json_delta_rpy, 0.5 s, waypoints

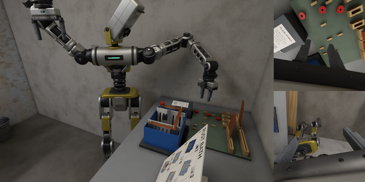R 314 -255 564, 0 0 -100, 0 -100 0, 110. L 185 581 174, 0 0 -100, 89 46 0, 42. Base. Camera 1059 177 601, -92 -4 -39, -3 100 -2

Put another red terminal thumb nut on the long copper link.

{"right": {"position": {"x": -0.1, "y": 0.1, "z": 0.0}}, "left": {"position": {"x": -35.0, "y": 57.9, "z": -80.4}, "rotation": {"roll": 0.0, "pitch": 0.0, "yaw": 27.5}}}
